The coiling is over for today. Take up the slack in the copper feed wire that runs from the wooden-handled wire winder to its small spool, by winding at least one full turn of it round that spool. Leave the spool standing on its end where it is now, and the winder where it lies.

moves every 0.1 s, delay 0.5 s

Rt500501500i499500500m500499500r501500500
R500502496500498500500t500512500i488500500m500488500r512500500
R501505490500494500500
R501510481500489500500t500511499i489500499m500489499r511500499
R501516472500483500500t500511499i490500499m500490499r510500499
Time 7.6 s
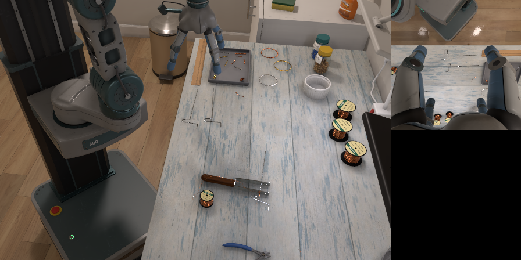C544 R499662494500600500578500562160t500407658i593500658m500593658r407500658e440595452

R502521464500478500500t500511500i489500500m500489500r511500500
R503524458500475500500t500512500i488500500m500488500r512500500
R503526456500474499500t500513500i488500500m500488500r512500500
R502526455500473499500t500512500i488500500m500488500r512500500
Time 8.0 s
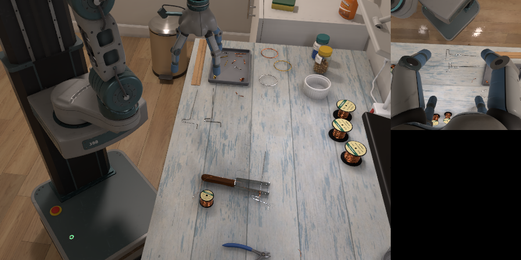C544 R499664492500600500574500567146t500418658i583500658m500583658r417500658e440595452

R502526455499473499500t500512500i488500500m500488500r512500500
R503527455499473499500t500512500i488500500m500488500r512500500
R503526455499473500500t500512500i488500500m500488500r512500500
R503525455499473500500t500512500i488500500m500488500r512500500
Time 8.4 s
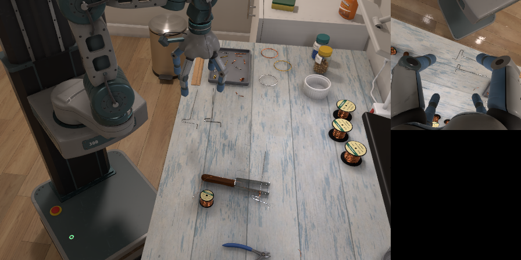C544 R501673476499600500548500588119t500432657i570500658m500570658r430500658e437595447

R503525454500473499500t500512500i488500500m500488500r512500500
R503524454500473499500t500510500i488500500m500488500r512500500
R503522456499475499500t500505500i489500500m500489500r511500500
R503519460499477499500t500503500i494500500m500494500r506500500
